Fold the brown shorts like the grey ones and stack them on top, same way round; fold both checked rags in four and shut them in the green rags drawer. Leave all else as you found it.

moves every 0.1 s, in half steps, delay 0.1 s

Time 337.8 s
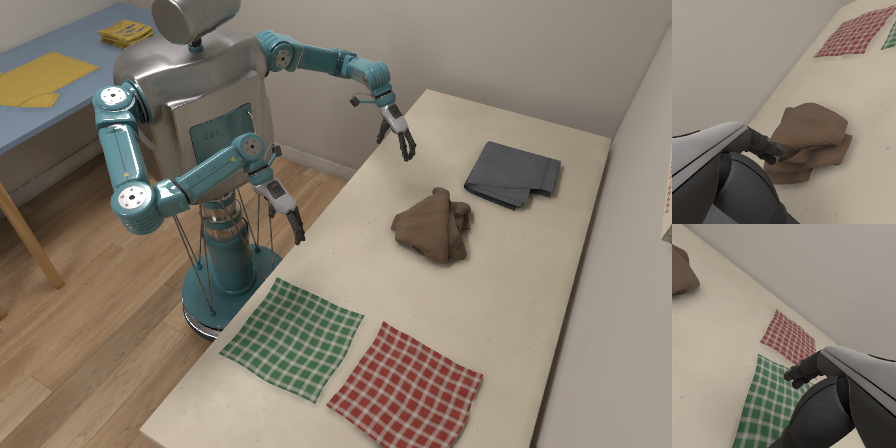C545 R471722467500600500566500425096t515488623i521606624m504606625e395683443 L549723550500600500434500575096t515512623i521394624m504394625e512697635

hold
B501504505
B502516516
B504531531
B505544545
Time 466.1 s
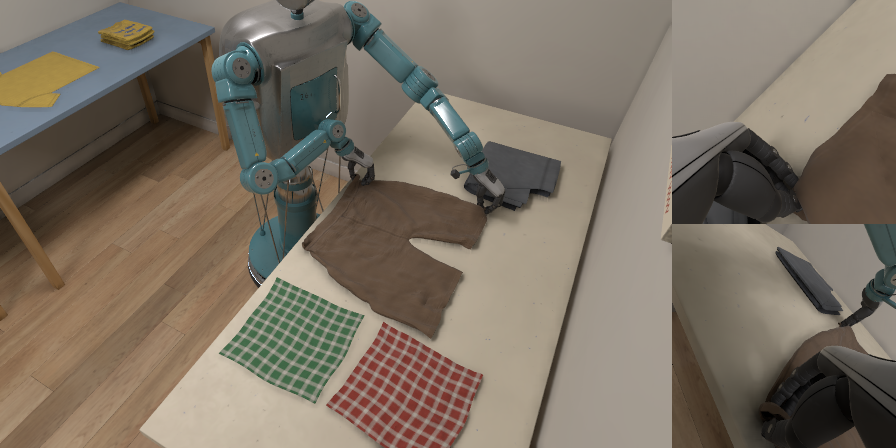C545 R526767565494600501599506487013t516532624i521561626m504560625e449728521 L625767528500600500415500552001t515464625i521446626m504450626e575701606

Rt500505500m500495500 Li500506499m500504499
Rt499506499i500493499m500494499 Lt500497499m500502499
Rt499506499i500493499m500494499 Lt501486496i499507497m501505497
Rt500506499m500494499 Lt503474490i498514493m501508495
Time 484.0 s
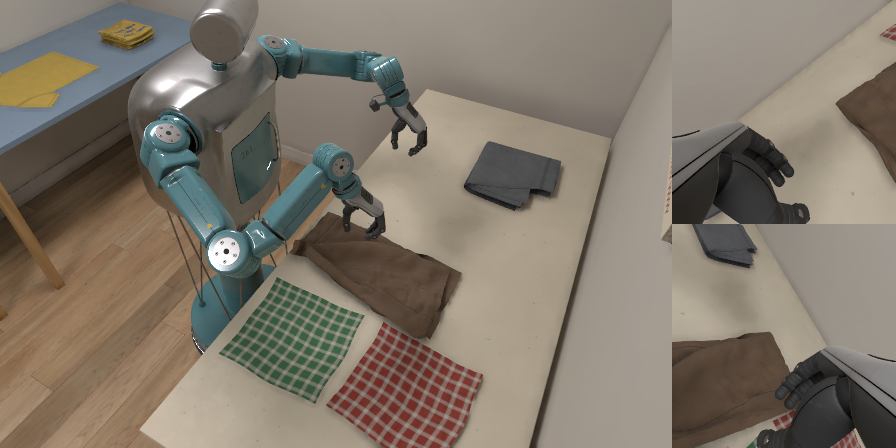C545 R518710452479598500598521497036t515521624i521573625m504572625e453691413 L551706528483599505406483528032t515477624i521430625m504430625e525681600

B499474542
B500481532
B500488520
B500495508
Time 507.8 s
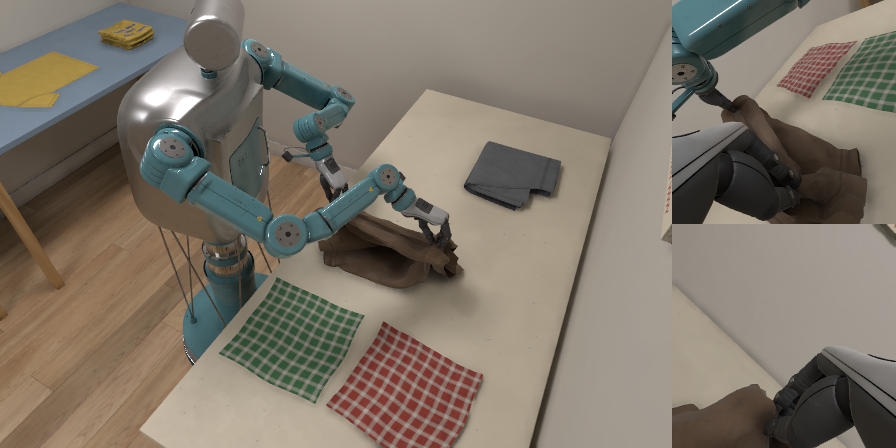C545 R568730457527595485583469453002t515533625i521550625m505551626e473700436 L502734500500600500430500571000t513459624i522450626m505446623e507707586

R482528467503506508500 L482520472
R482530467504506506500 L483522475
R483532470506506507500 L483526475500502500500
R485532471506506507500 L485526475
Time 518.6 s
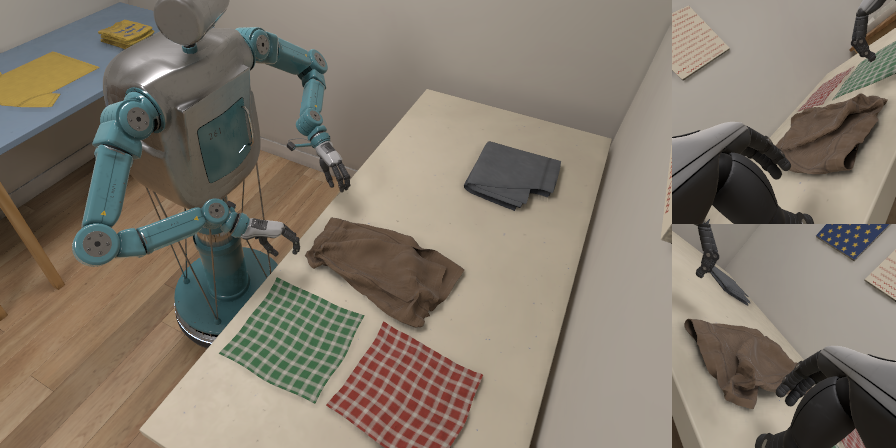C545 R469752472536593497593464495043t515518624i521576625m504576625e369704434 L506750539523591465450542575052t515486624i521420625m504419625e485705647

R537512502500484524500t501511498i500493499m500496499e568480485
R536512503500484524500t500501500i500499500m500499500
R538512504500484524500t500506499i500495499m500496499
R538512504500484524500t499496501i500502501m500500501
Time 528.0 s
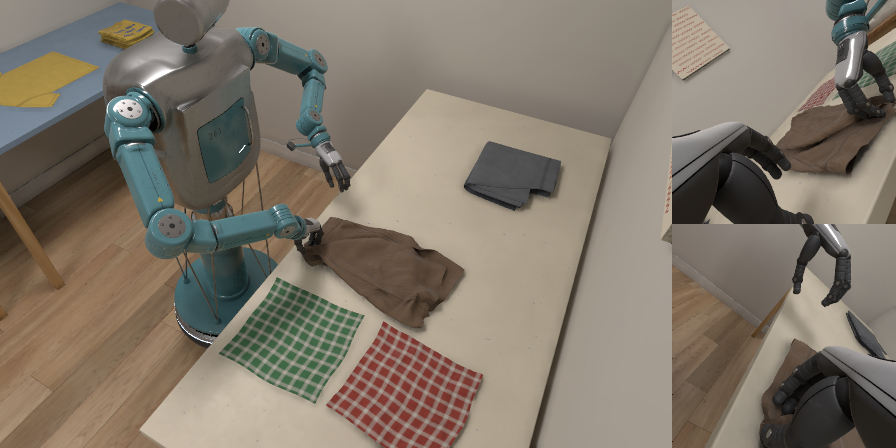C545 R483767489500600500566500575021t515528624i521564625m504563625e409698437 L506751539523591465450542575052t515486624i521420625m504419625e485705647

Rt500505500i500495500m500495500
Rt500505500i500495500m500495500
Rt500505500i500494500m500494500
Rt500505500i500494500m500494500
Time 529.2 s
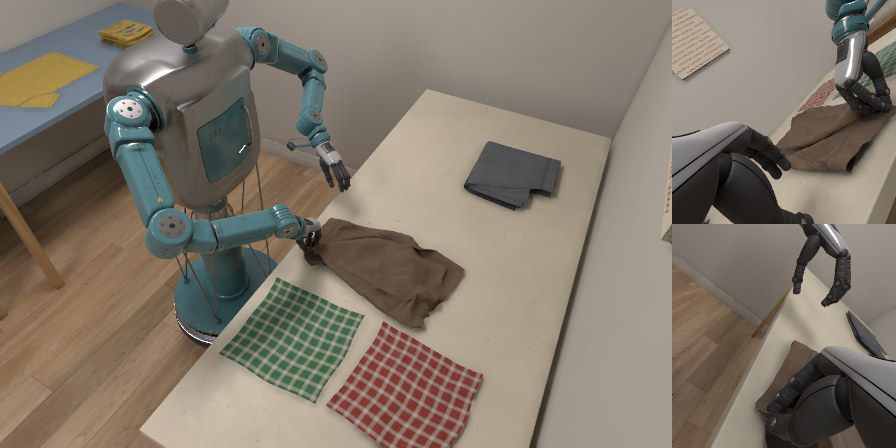C545 R483767490500600500566500575000t514537625i520551626m504550625e409698437 L506750539523591465450542575052t515486624i521420625m504419625e485705647

Rm501489494
hold
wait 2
R500488500500502500500
R501470503500504500500
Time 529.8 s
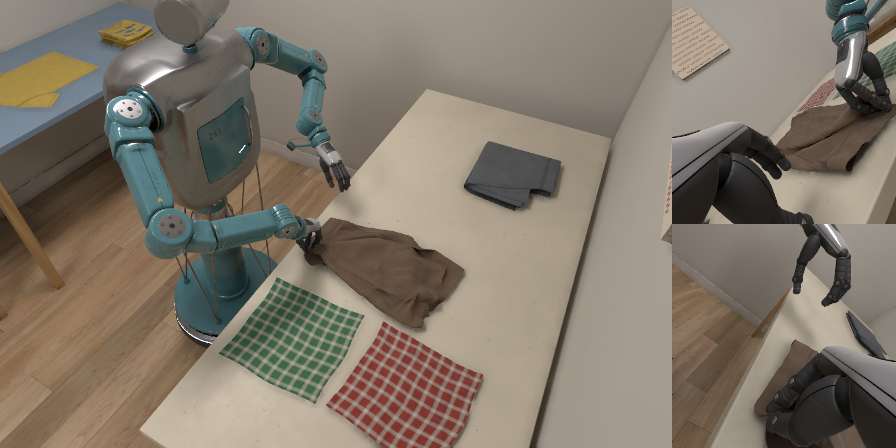C545 R483767489500600500566500575000t514538624i522550626m502548625e409698437 L506751539523591465450542575052t515486624i521420625m504419625e485706647

R505446504500508500500t505532485i496478489
R506430507500512500500e505466485
R507424508500512500500
R507426508500512500500t505533485m503490495
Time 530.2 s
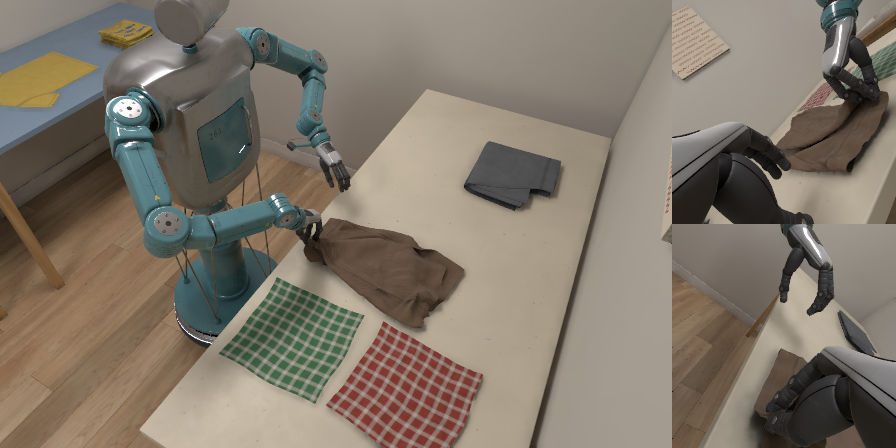C545 R484755491500600500571500571000t514538624i522550625m502548625e409692434 L506751539523591465450542575052t515486624i521420625m504419625e486706647

R506424507500512500500
R506426505500512500500
R506440505499508502500i496477488m503489494
R505456504499506502500t505533484
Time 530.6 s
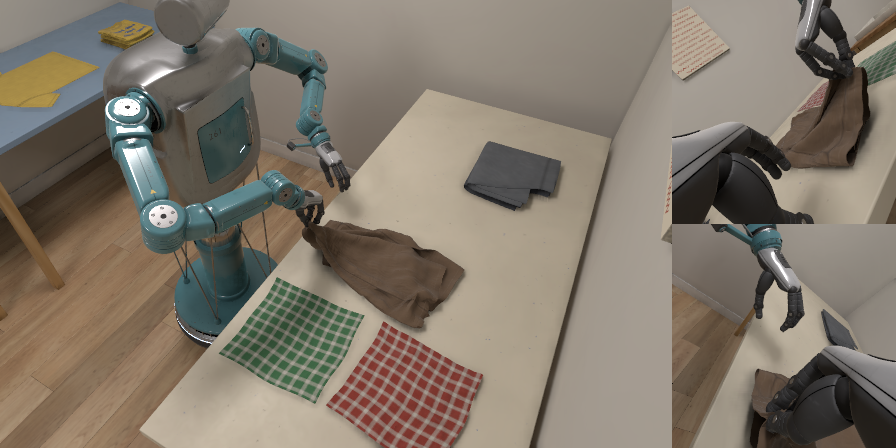C545 R485741492501600500576500565000t514538625i522550626m502549626e410687433 L506750539523591465450542575052t515486624i521420625m504419625e486706647

R501478503
R499492502
hold
hold
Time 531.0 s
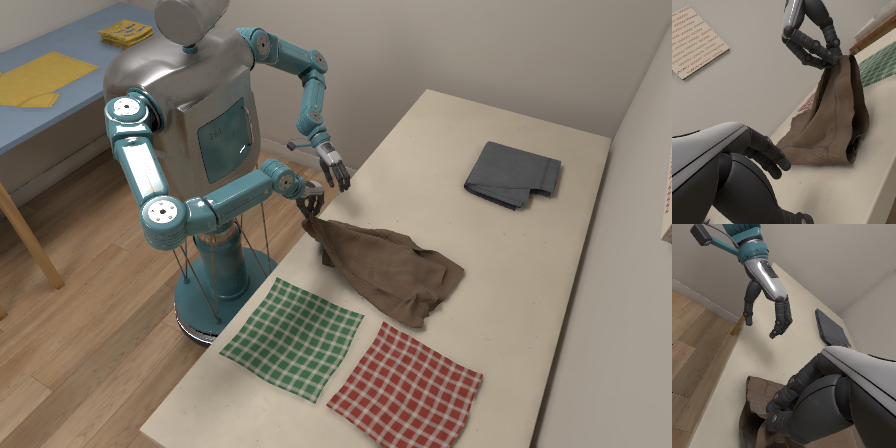C545 R486735492500600500578500563000t515539625i522550626m506550626e411685432 L506751539523591465450542575052t515486624i521420625m504419625e486706647

hold
hold
hold
hold
R502508492500496500500
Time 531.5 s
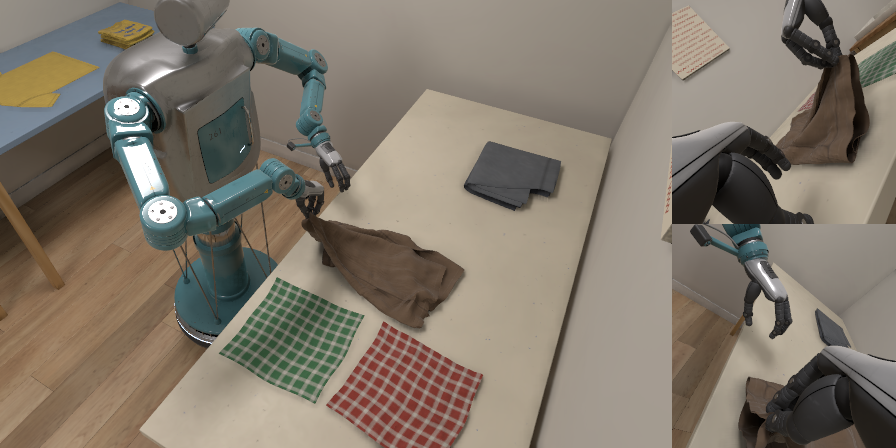C545 R486735492500600500578500563000t515539625i522550626m506550626e411685432 L506751539523591465450542575052t515486624i521420625m504419625e486706647

R505516485501492498500
R508526473501488498500
R509532467500484500500
R511536466500482500500
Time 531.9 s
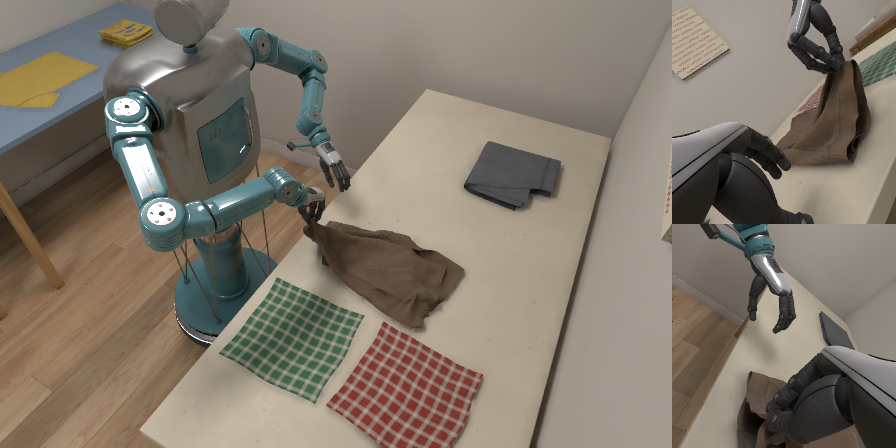C545 R487739488500600500573500568000t515539625i522550626m506550626e410686432 L506750539523591465450542575052t515486624i521420625m504419625e486706647

R514536469500480500500
R516536470500480500500
R516536470498480499500
R518538471498480499500
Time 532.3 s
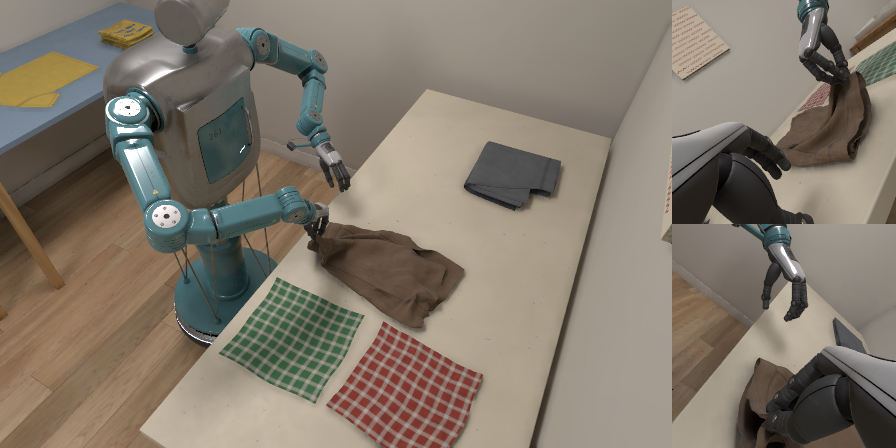C545 R490747482500600500563500578000t515539625i522550626m506550626e411689434 L506751539523591465450542575052t515486624i521420625m504419625e486706647

R519540473498480499500e524512520
R521540474500480500500
R520540476500480500500
R521544479500480500500
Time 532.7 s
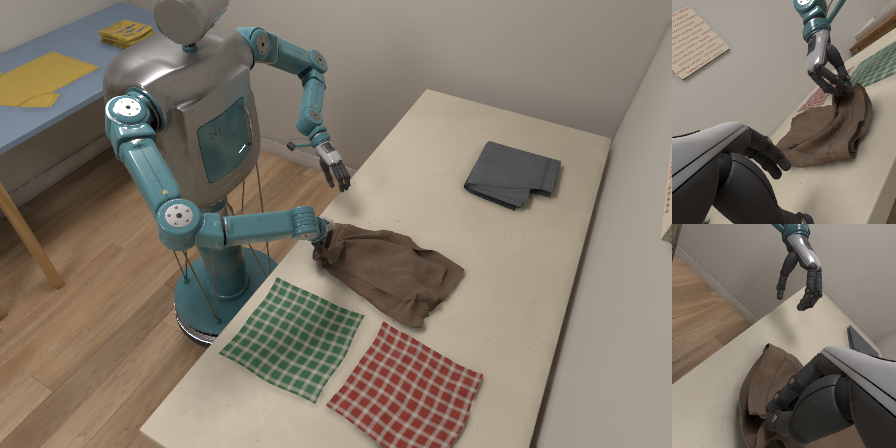C545 R494756476500600500551500586000t515539625i522550626m506550626e416692438 L506750539523591465450542575052t515486624i521420625m504419625e485705647

R522540481498482499500
R517534488498486499500
R512526492498492499500
R506514496500496500500
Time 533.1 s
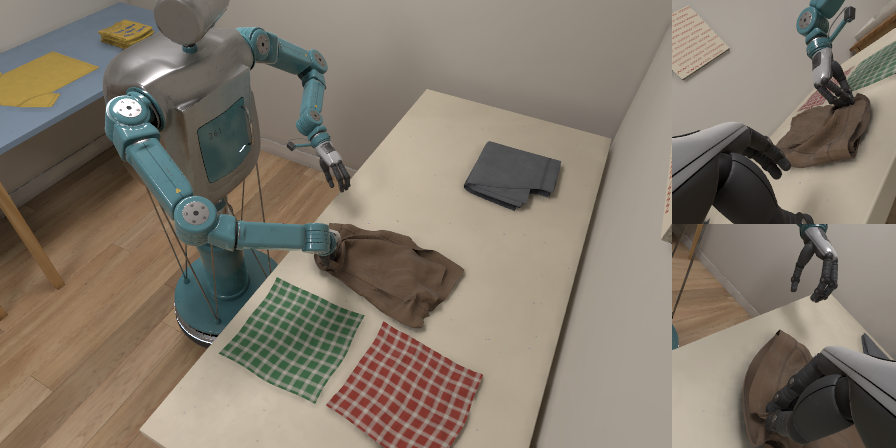C545 R498763473500600500540500591000t515539625i522550626m506550626e423696445 L506751539523591465450542575052t515486624i521420625m504419625e485705647

R503508499
hold
hold
hold
R496500498t504532485
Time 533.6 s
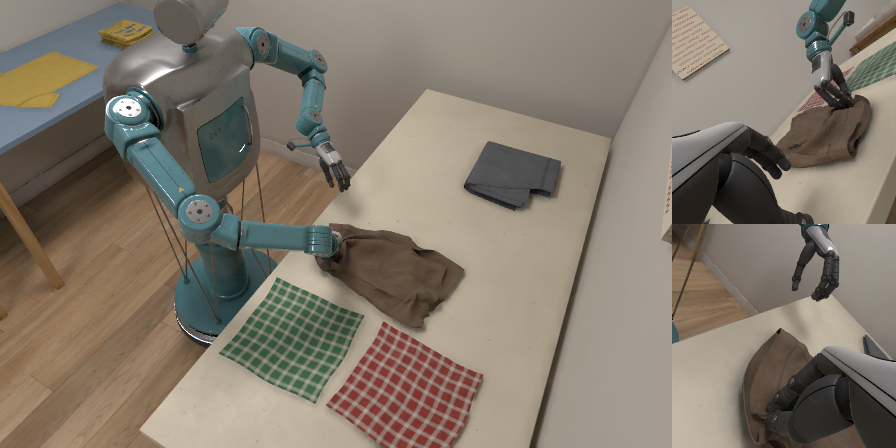C545 R499764473500600500539500592000t515539625i522550626m506550626e424697447 L506750539523591465450542575052t515486624i521420625m504419625e485705647

R496496498t503522490i497487493m498495495
R498498499t501501497i499505499m499509498
Rt501486500i500516501m498522502
Rt503483501i503518500m500518500
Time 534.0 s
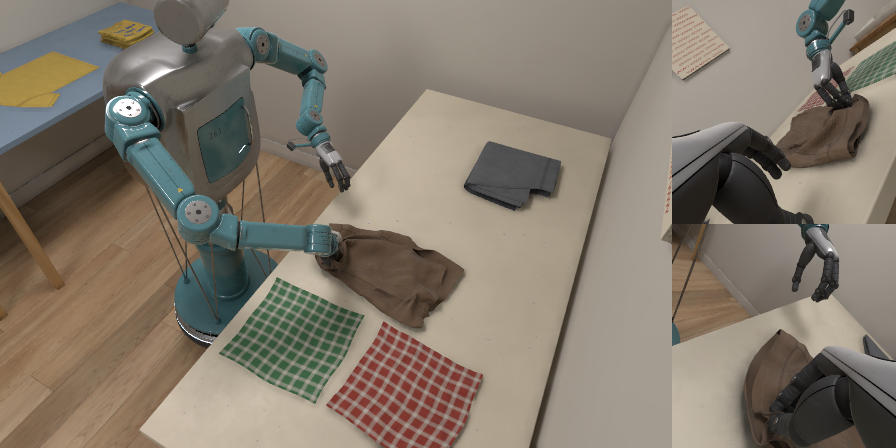C545 R498763472500600500539500592005t514537623i520556625m505558625e424696446 L506751539523591465450542575052t515486624i521420625m504419625e485705647

Rt502482501i502517499m499515499
Rt500493500i501508499m500508498
Rt500499500i500504500
Rm500503500
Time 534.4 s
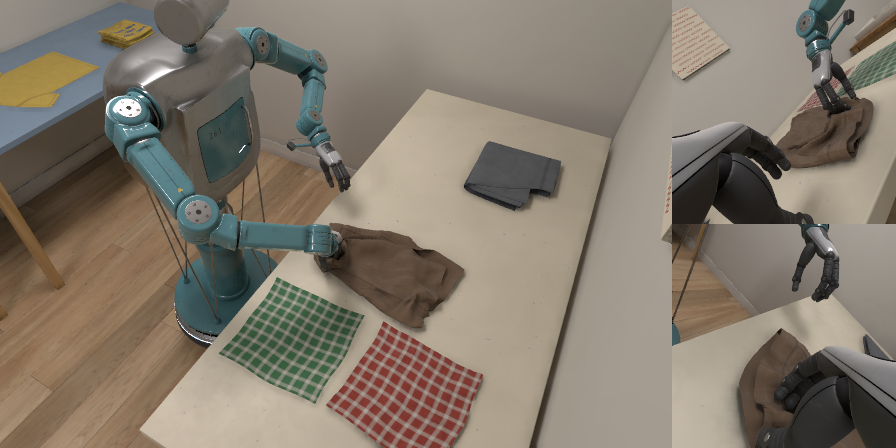C545 R498763472500600500539500592035t516522624i522571625m504573624e424696446 L506750539523591465450542575052t515486624i521420625m504419625e485705647

Rt500504500i500502500m500503500
Rt500507499i500498499m500499500
Rt500511498i500495499m500497500
Rt501514497i499492499m500495500
Rt501509498
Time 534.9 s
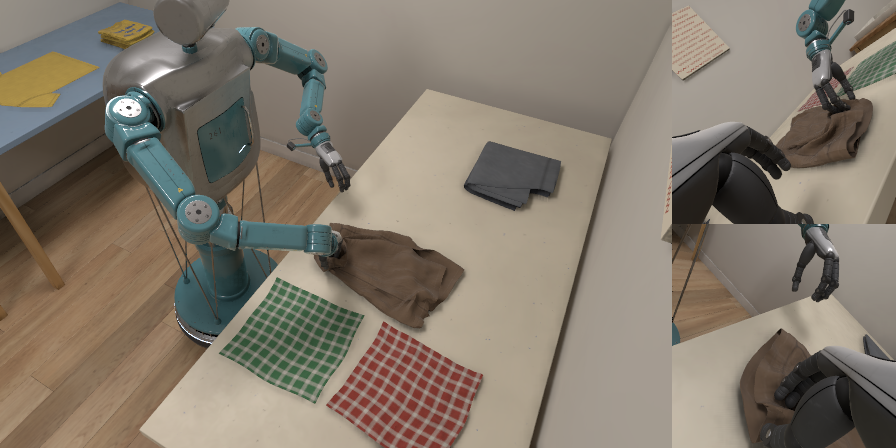C545 R498763472500600500539500592027t516529624i521570624m504573624e424696446 L506750539523591465450542575052t515486624i521420625m504419625e485705647

Rt500504499i500497500
Rt499498501
Rt499496502i500502501
Rt499496502m500500501
Rt500497501
Rm500499500
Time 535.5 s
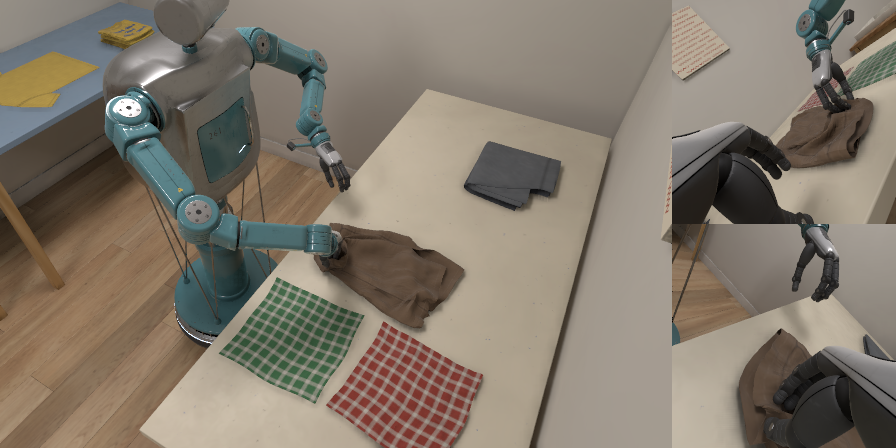C545 R499763472500600500539500592020t516533624i521566625m504569625e424696446 L506751539523591465450542575052t515486624i521420625m504419625e485705647

Rm500499500
R500496500t500498500 L501500498t500498500i500503500m500503500
R500482500500506500500t500493501i501505501m500503501 L499500484505500504500t500495500m500501500
R499468497500512500500t499484501i501512501m500510501 L496500472510500507500t500498500m500502500
R497464497500520500500t500480500i500516500m500513500 L495498463515500509500t500496500i500502500m500501500
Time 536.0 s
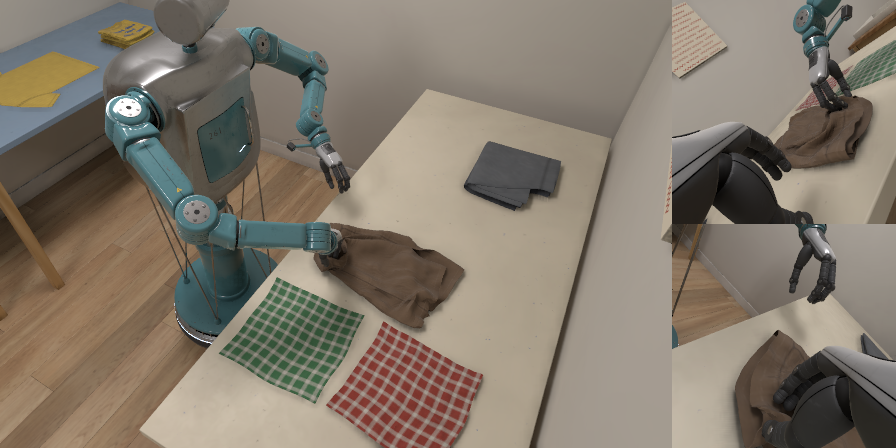C545 R499761473500600500542500591026t515529624i521568625m504570625e423696445 L506751537522592467449540576048t515484624i521422625m504421625e486706645

R494466499500524500500t500484500m500511500 L493498462517500510500t500501500i501500500
R493468501500528500500e472478470 L494498464514500509500
R493472501500530500500m500502500e474478470 L495500467510500507500e524510454
R493480501500530500500t500499500e474484475 L497500472508500506500
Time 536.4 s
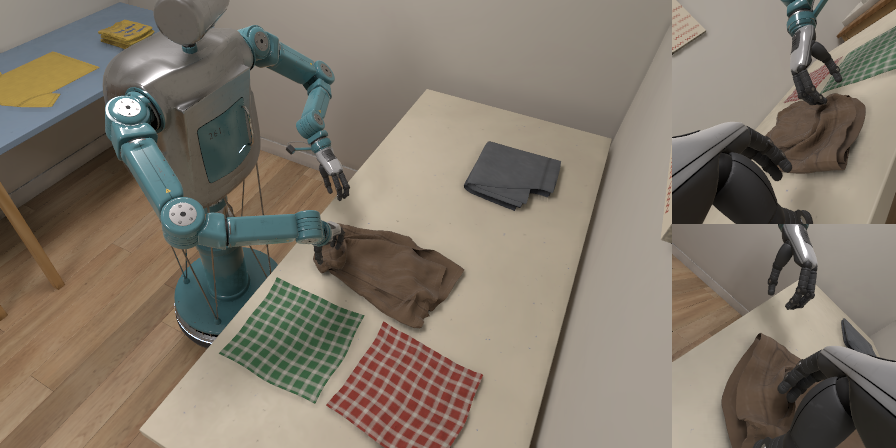C545 R497753472500600499560500580057t515511624i521583625m504583626e417691438 L504751529515596478447527580047t515484624i522422625m504422625e493710632

R493486501502530501500e476488480 L500500476508500506500i499500500
R493488501502530501500 L499500478508500506500
R493488501500530500500 L499498478508500506500
R493490501500532500500 L499500478507500503500
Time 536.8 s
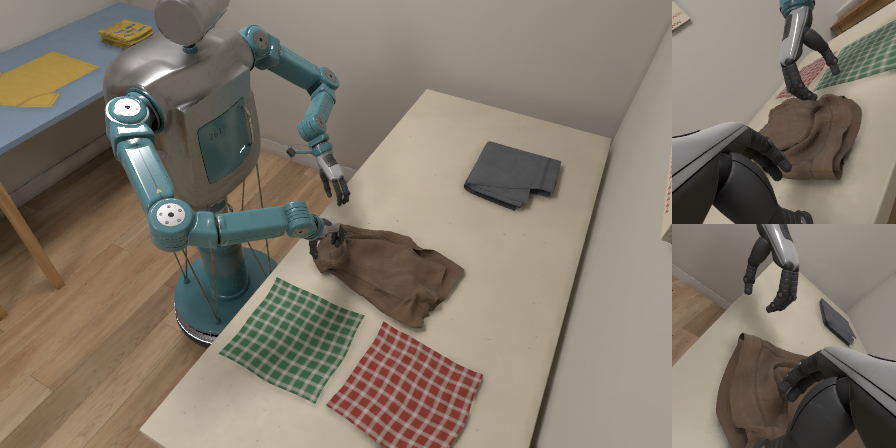C545 R496750473500600500576500564057t515510624i521583625m504583626e412688434 L504751524511598484446519582047t515484624i521422625m504422625e496712625

R496490500500532500500 L499500478507500503500
R495494502500530500500 L500500480508500506500
R496496500500530500500 L499500482506500505500
R497498501500530500500 L499502482506500505500
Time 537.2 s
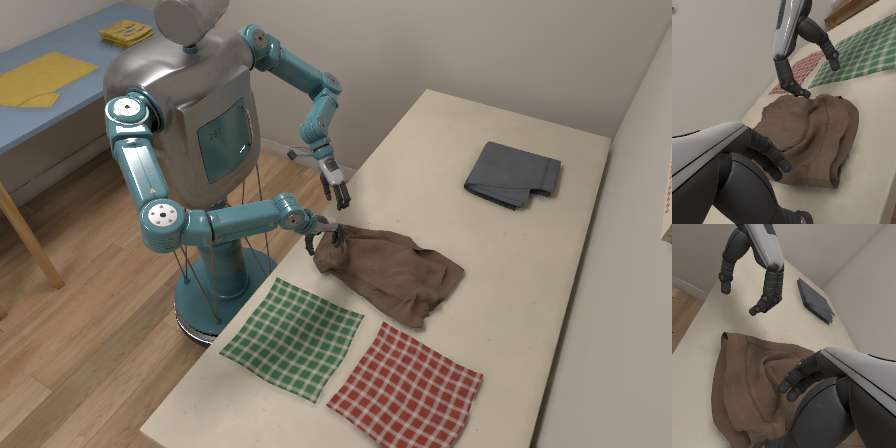C545 R495749473500600499589500545057t515510624i521583625m504583626e409687432 L504751520507599489445513583047t515484624i521422625m504422625e498713618

R497500501500530500500 L500504485507500503500
R498504499500532500500 L499504484507500503500
R500504500500532500500 L500504485505500504500
R500504500500530500500 L500504485505500504500
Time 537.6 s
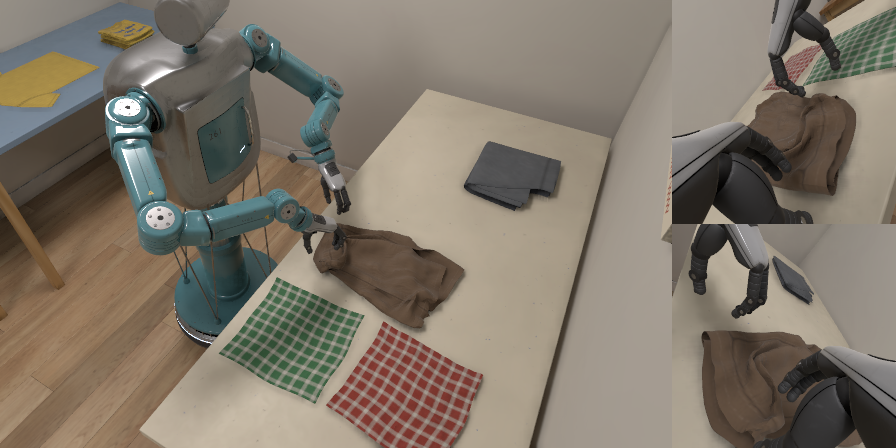C545 R494749472500600499596500527057t515510624i521583625m504583626e408688432 L503751517505600493445508583047t515484624i521422625m504422625e498713614

R500506500500530500500 L502504486506500505500
R500504500500530500500e502510505 L500504485507500503500
R500504500500530500500 L500504485505500503500
R500504500500524500500 L499504488505500504500
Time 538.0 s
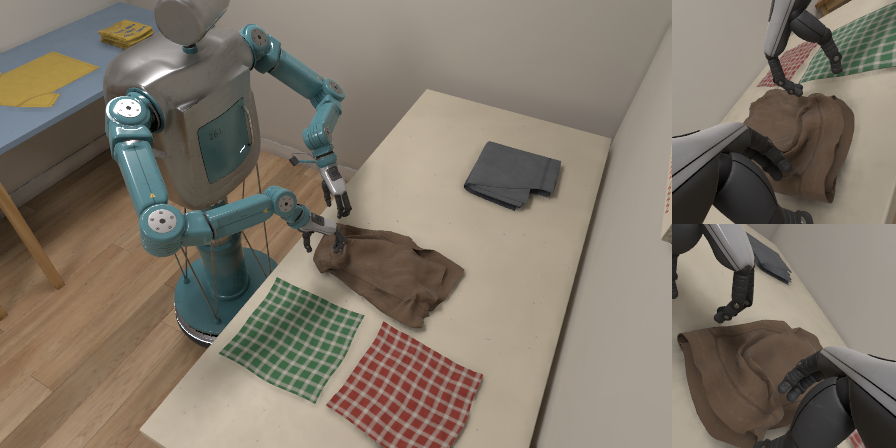C545 R494750472500600499600500502057t515510624i521583625m504583626e408692434 L504753514501600498445502583047t515484624i521422625m504422625e499713607

R500504500500516500500 L501504494
R500502500500508500500 L502502496502500501500
hold
hold
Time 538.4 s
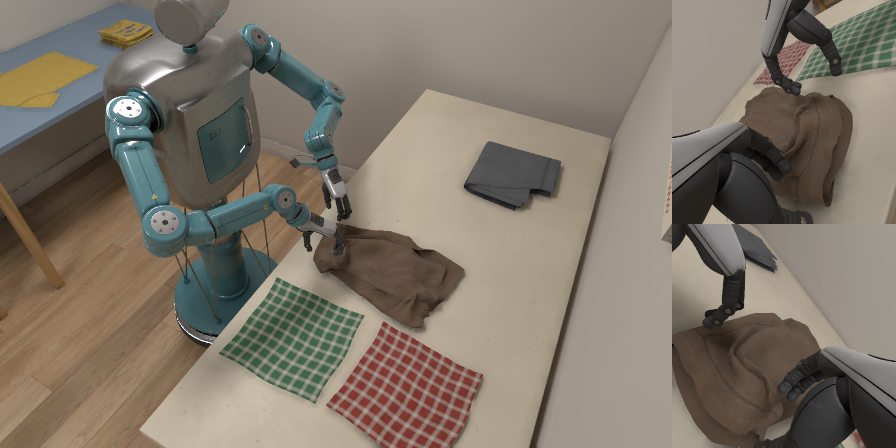C545 R494750472500600500600500494057t515510624i521583625m504583626e408693434 L504753513500600500445500583047t515484624i521422625m504422625e500713606

R499500502t500501500i500499500m500499500
R498506508501500507500t500502500 L500500504
R497514516502500514500t500508499i500495500m500497499 L500500509
R497520525501500522500t500502500i500498500m500498500 L500500515
R495528531502500529500t500505500i500497500m500498500 L499500517
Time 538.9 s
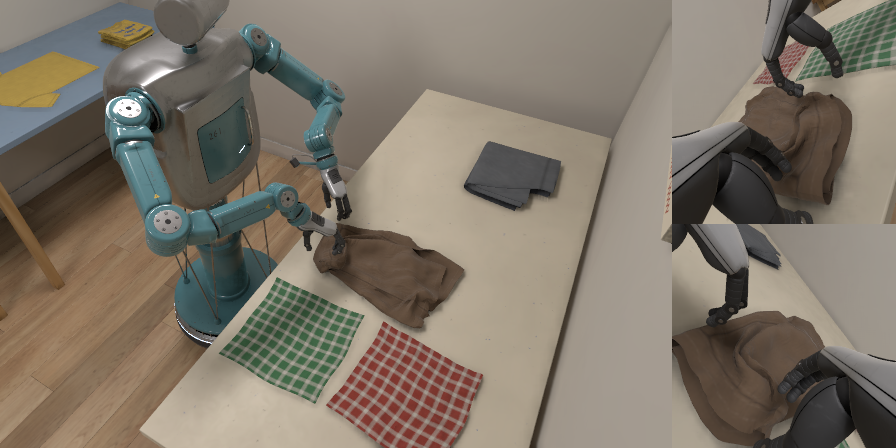C545 R494752475493600500600507494051t515515624i521580625m504581625e413693437 L504753514500600500445500583047t515484624i521422625m504422625e499713607

R495538531501500527500t501511499i500492499m500495499 L500500515
R496546522501500518500t500501500i500499500m500499500 L499500513
R497546512500500509500t500497500 L498500508
R498540504e506510511
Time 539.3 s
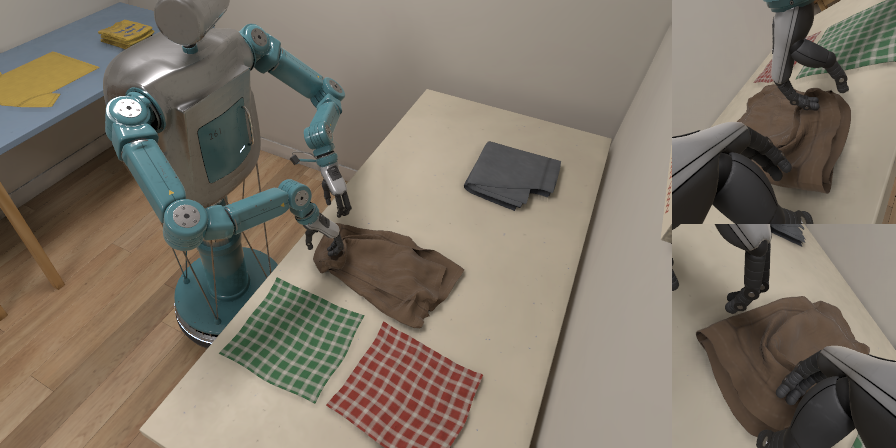C545 R492761480477597501597523494042t516520624i521576625m504578625e419696442 L503753517500600500445500583047t515484624i521422625m504422625e499712610

R499524502e503504503
R500508500500500500500
R498506499
Ri501502501
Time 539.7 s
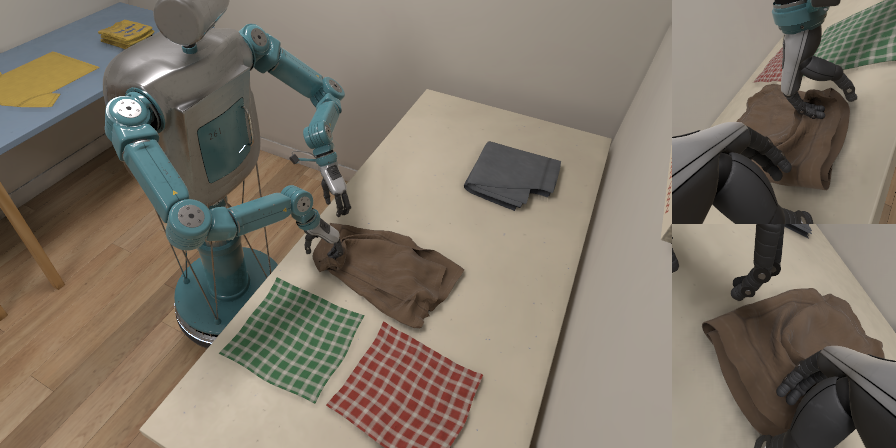C545 R492764481477597501597523494047t515515624i521577625m504578625e419697442 L503753517500600500445500583047t515484624i521422625m504422625e499713610

hold
Rm500502501
Ri500503500
R493504501
R488504503i500504500m500503501
R480506506501502503500
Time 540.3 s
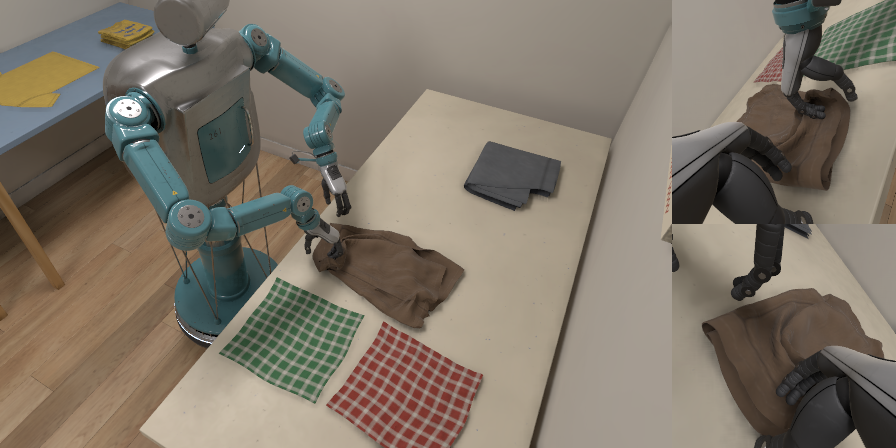C545 R492764481477597501597523494048t515515624i521578625m504578625e419697442 L503753517500600500445500583047t515484624i521422625m504422625e499713610

R472506507
R470506508501502503500
R471504506
R472504507499504502500i501499500m500500501
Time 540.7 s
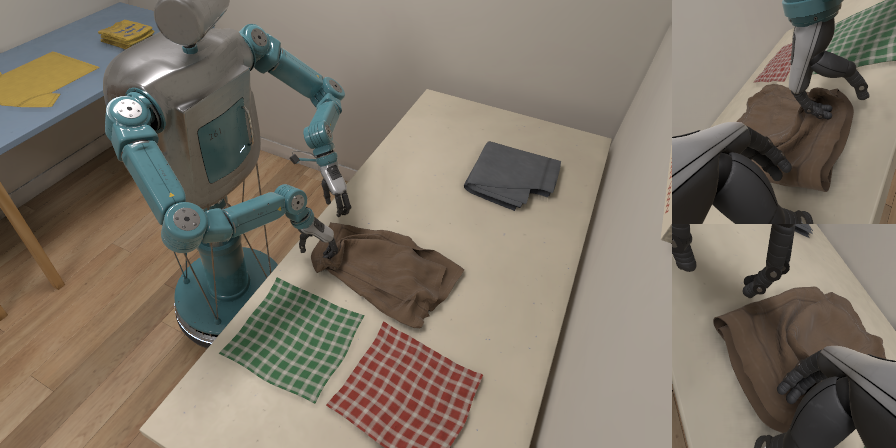C545 R487764482477597501597523493051t515515624i521582626m504580625e415697440 L503753517500600500445500583047t515484624i521422625m504422625e499713610

R472504509i501498500m500499501
R472504509502504501500
R473502510502504501500i500498500m500499500
R475500511500506500500i499498499m500499499
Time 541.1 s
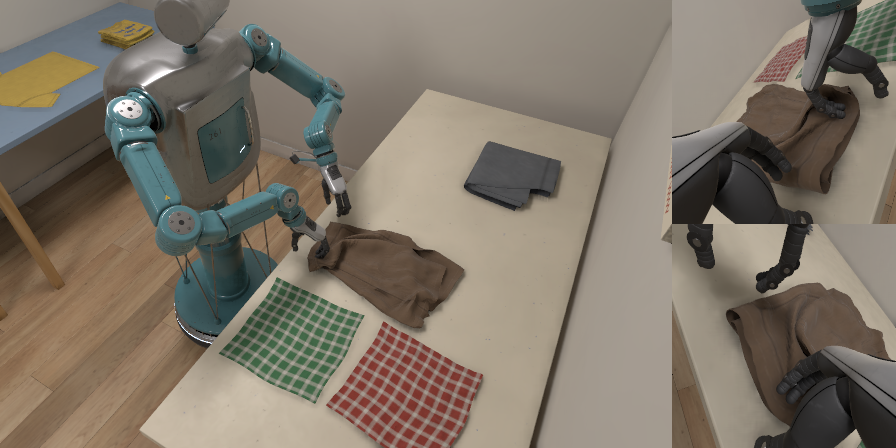C545 R481765484477597502597524490050t515515624i522580626m504580626e412699439 L503753517500600500445500583047t515484624i521422625m504422625e499713610

R477500511499506502500
R476500513499506502500i499499500m500499499
R477500511500506500500
R482502511
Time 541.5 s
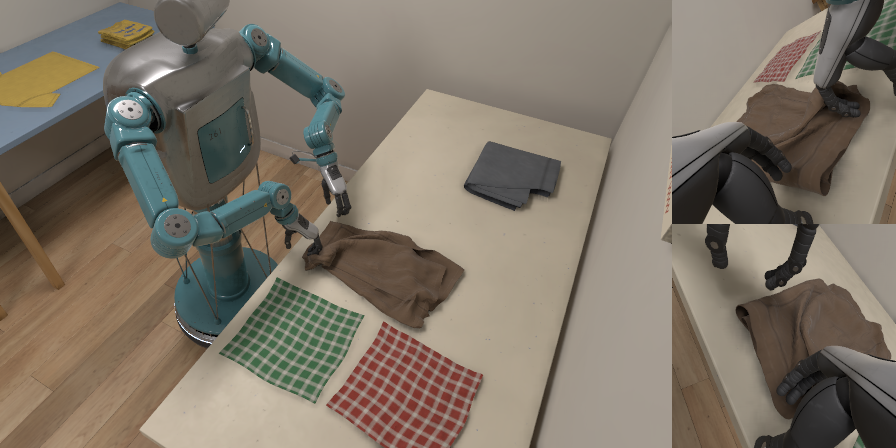C545 R477765486476597503596524487049t515515624i521578625m504579625e411700439 L503753517500600500445500583047t515484624i521422625m504422625e499713610

R488502508500502500500
R494500504
hold
hold
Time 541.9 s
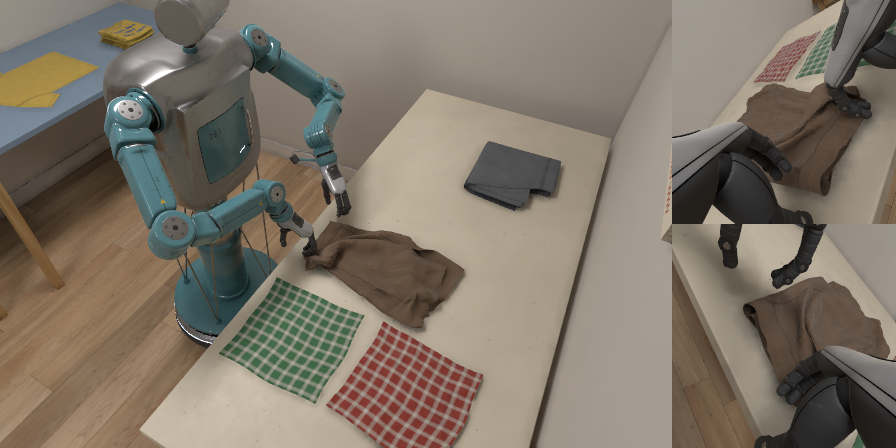C545 R474765488477597503596524485049t515515624i521578625m504579625e409701439 L503753517500600500445500583047t515484624i521422625m504422625e499713610

hold
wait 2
R500486500
R501470498
R505462494499500493500e497480488
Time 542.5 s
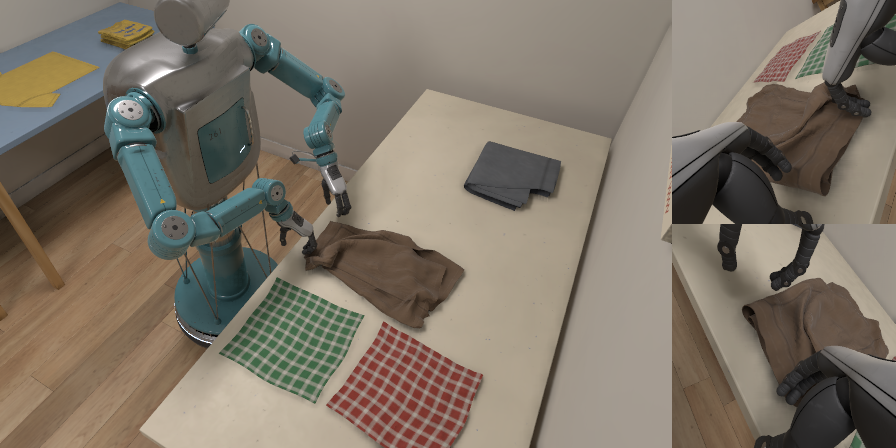C545 R474762488477597503596524485049t515515624i521578625m504579625e410700438 L503753517500600500445500583047t515484624i521422625m504422625e499713610

R509464486497500483500e485482484
R511466481496500476500e475488482
R512472479497500474500e470494484
R512480484497500477500
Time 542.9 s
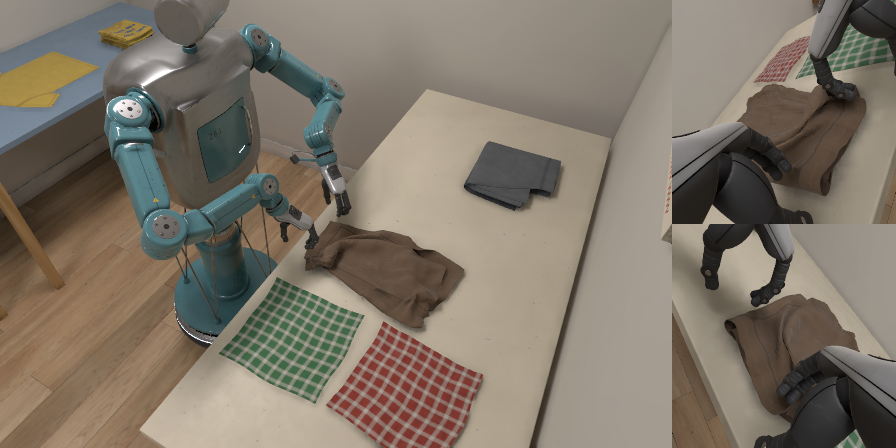C545 R477755484492600501598508484049t515515624i521578625m504579625e405697435 L503753517500600500445500583047t515484624i521422625m504422625e499713610

R508486488497500483500
R505492494498500490500
hold
hold
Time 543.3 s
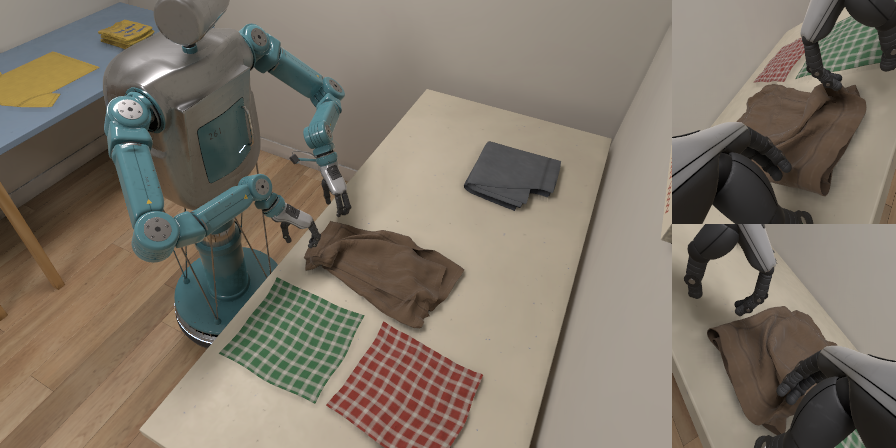C545 R478753482500600500599500484049t515515624i521578625m504579625e403697434 L503753517500600500445500583047t515484624i521422625m504422625e499712610

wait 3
R500502500
hold
R500502500
hold
hold
R492496488500498500500 L496500494t500497500i500503500m500503500
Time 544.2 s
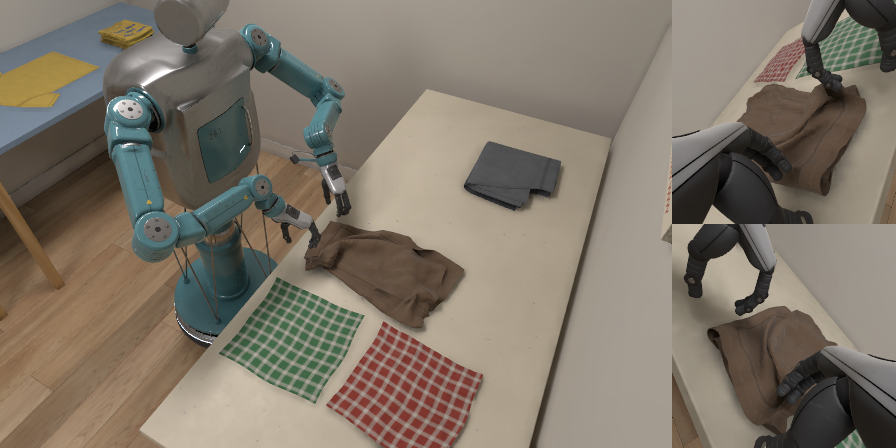C545 R478753482500600500599500484049t515515624i521578625m504579625e402697434 L503753517500600500445500583047t515484624i521422625m504422625e499712610

R487492472500492500500 L493498486t500495500i500505500m500505500
R480488453500488500500 L486496478m500505500
R476484443500484500500 L482496472t500499500i500501500m500501500
R475484440500484500500 L479496464t500494499i500504499m500502499
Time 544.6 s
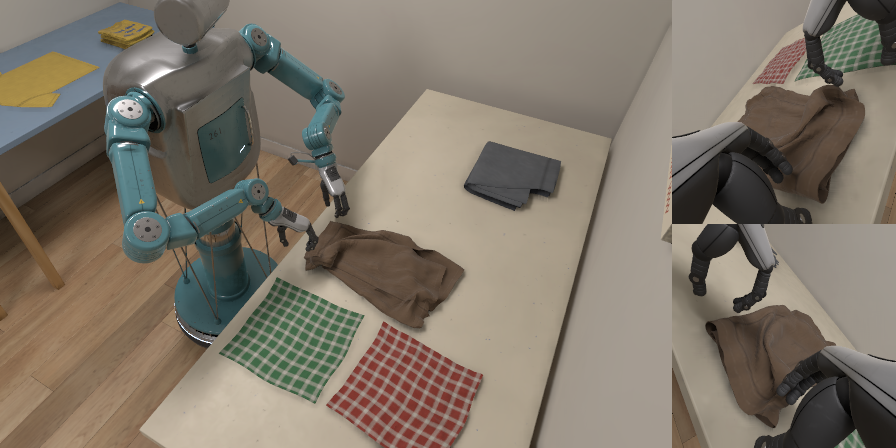C545 R475751475500600500600500491049t515515624i521578625m504579625e394692429 L501753514500600500445500583039t515480624i521427625m504427625e499714606

R474486442500484500500 L475496458t500499500i500502500m500502500
R476488443500484500500e449458481 L473498454500498500500t500497500i500503500m500502500
R476488443500482500500 L472498452500496500500t501492498i500506499m500504499
R478490443500484500500 L470500451500496500500t500498500i500501500m500501500
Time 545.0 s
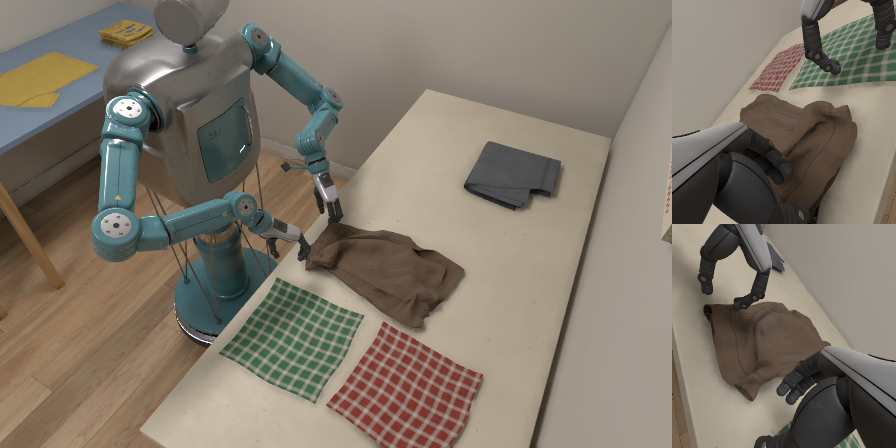C545 R470749464500600500600500501049t515515624i521578625m504579625e385686426 L497752506500600500444500583034t515478624i521429625m504428625e497715598

R479492446502484501500 L469502448500496500500t500502500i500498500m500499500e487506443
R482492448502484501500 L468504446500496500500m500498501e484504440
R484492449500484500500 L467504443498496499500t500503501e478504437
R483494450498486499500 L464504439498494499500e472502436
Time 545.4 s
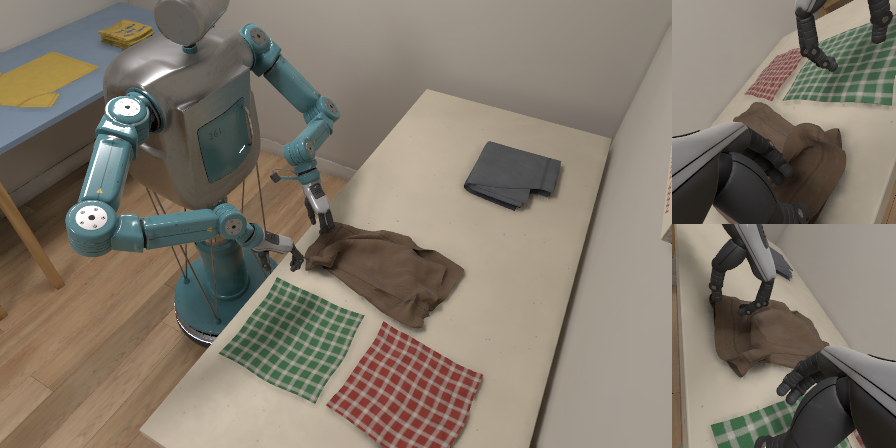C545 R466747453500600500599500514049t515515624i521578625m504579625e377679424 L490752495500600500442499581033t515477624i521429625m504429625e494717585

R485494456500488500500 L465508442500494500500
R489496466500492500500 L471510453500494500500
R492500479500494500500 L480510467
R496502489 L490506484
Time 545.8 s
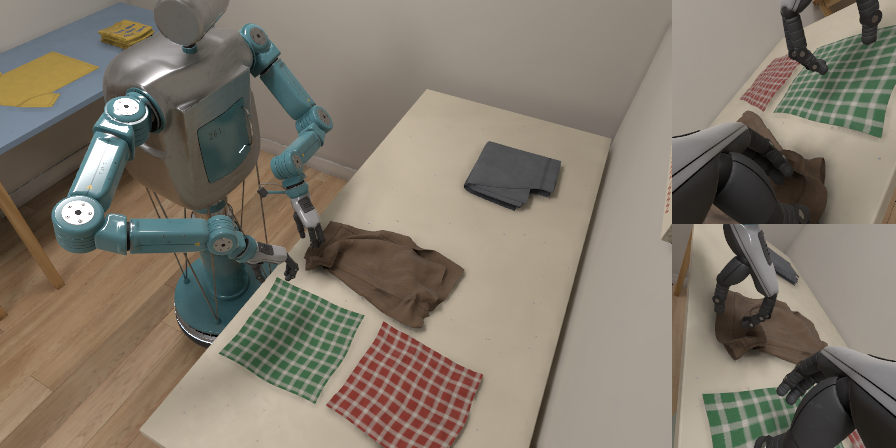C545 R463745443500600500597500523049t515515624i521578625m504579625e372676424 L483754482500600500438500578035t515478625i521429625m504428625e487717571

L495502496
hold
L500500500
L500500500500498500500t500499500i500502501m500502500
L500502496500492500500t500495499i500501500m500501500
